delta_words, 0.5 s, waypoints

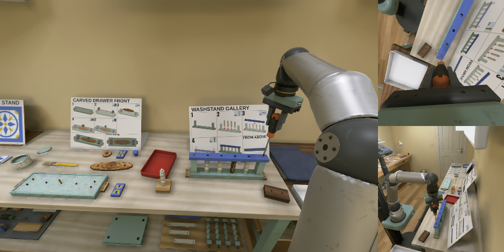R 322 294 499, 0 100 0, -48 0 88, 31. Camera 584, 0 52 86, 100 0 0

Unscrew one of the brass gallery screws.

R up 6 cw 30 close 10
